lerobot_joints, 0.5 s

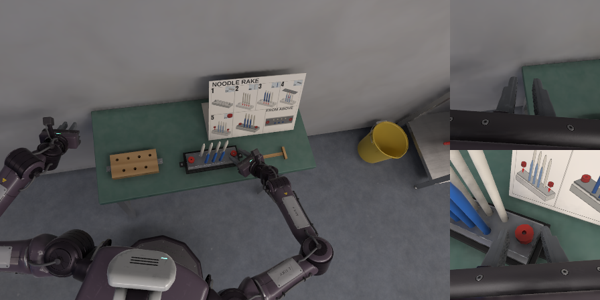R joints 84 48 -115 82 -10 17 -105, 632 -133 68, 42 67 -62, 85 -53 0, 44. L joints 113 116 -104 132 -56 -29 -67, 448 475 239, 73 25 -64, 32 -95 0, 21. Torso joints 739. Base. Camera 137 -32 1334, 37 -4 -93, 31 -94 16
{"right_j1.pos": 84.2, "right_j2.pos": 47.7, "right_j3.pos": -115.4, "right_j4.pos": 82.5, "right_j5.pos": -10.2, "right_j6.pos": 17.4, "right_j7.pos": -104.7, "right_grip.pos": 40, "left_j1.pos": 113.2, "left_j2.pos": 115.6, "left_j3.pos": -104.3, "left_j4.pos": 131.7, "left_j5.pos": -56.4, "left_j6.pos": -29.2, "left_j7.pos": -67.0, "left_grip.pos": 19, "t1.pos": 739.0, "forward.pos": 0.0, "left.pos": 0.0, "turn_left.pos": 0.0}

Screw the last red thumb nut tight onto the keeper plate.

{"right_j1.pos": 90.3, "right_j2.pos": 56.2, "right_j3.pos": -117.0, "right_j4.pos": 90.3, "right_j5.pos": -13.8, "right_j6.pos": 18.8, "right_j7.pos": -105.6, "right_grip.pos": 61, "left_j1.pos": 113.2, "left_j2.pos": 115.5, "left_j3.pos": -104.3, "left_j4.pos": 131.7, "left_j5.pos": -56.4, "left_j6.pos": -29.2, "left_j7.pos": -67.0, "left_grip.pos": 19, "t1.pos": 738.9, "forward.pos": 0.0, "left.pos": -0.1, "turn_left.pos": 0.0}
